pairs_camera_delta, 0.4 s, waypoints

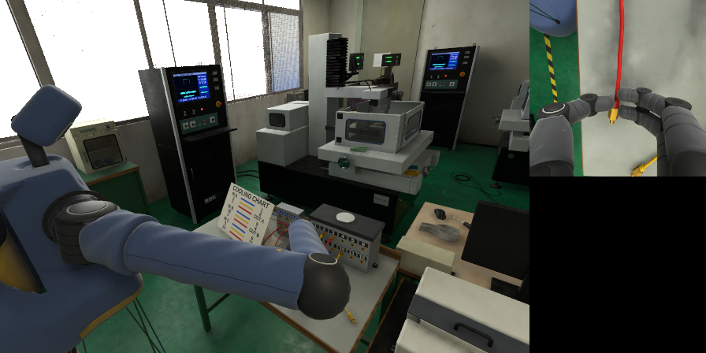R 136 518 1073, 7 91 40, 63 -35 69, 4, tips 0 -17 159, 15 9 160, -15 12 160. Base. Camera 1787, -7 -91 -40

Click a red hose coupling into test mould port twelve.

position x=+32 y=-71 z=-18 rotation rx=-1.7 ry=-16.9 rz=-7.8 grip=-4 thumb thumb_x=+0 thumb_y=+7 thumb_z=-4 index index_x=+0 index_y=-4 index_z=-2 middle middle_x=+0 middle_y=-6 middle_z=-3 | base forward=+0 left=+0 turn_left=+0.0
